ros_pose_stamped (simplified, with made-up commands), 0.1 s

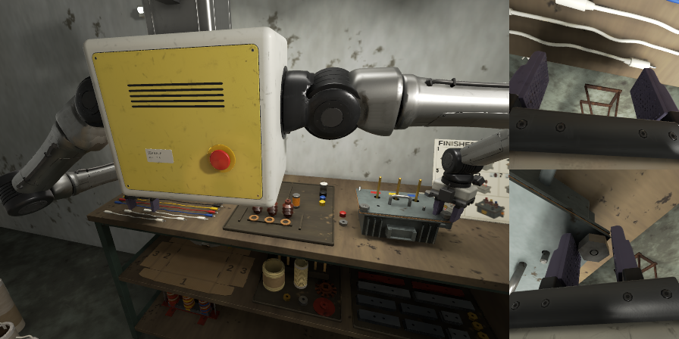R 331 -617 125, 0 0 -100, -74 -68 0, 37. L 311 440 61, 0 0 -100, 0 -100 0, 94. Base. Camera -451 -207 573, 90 22 -38, 22 -97 -4
right_pose: {position: {x: 0.3313, y: -0.6170, z: 0.1249}, orientation: {x: -0.916, y: 0.402, z: 0.001, w: 0.000}}
right_gripper: {position: 0.0368}
left_pose: {position: {x: 0.3109, y: 0.4405, z: 0.0605}, orientation: {x: 1.000, y: 0.000, z: 0.000, w: 0.000}}
left_gripper: {position: 0.0940}
base: {forward: 0.0000, left: 0.0000, turn_left: 0.000}

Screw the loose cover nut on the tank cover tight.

right_pose: {position: {x: 0.3312, y: -0.6171, z: 0.1250}, orientation: {x: -0.931, y: 0.364, z: 0.001, w: 0.000}}
right_gripper: {position: 0.0000}
